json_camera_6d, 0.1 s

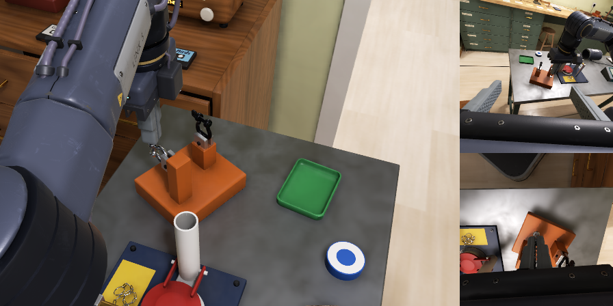R -107 -28 625, -2 69 72, 26 -69 67, 2. L -251 -352 665, 68 73 -8, -57 45 -69, 110. Camera 555, 3 -69 -72
{"right": {"position": [-0.107, -0.028, 0.625], "rotation": [-0.965, -0.204, 0.166, 0.262, -0.692, 0.673], "gripper": 0.002}, "left": {"position": [-0.251, -0.352, 0.665], "rotation": [0.463, -0.514, -0.722, -0.569, 0.452, -0.687], "gripper": 0.110}}

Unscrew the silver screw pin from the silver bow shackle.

{"right": {"position": [-0.107, -0.028, 0.625], "rotation": [-0.965, -0.205, 0.166, 0.262, -0.691, 0.673], "gripper": 0.018}, "left": {"position": [-0.251, -0.353, 0.665], "rotation": [0.462, -0.514, -0.722, -0.569, 0.453, -0.686], "gripper": 0.110}}
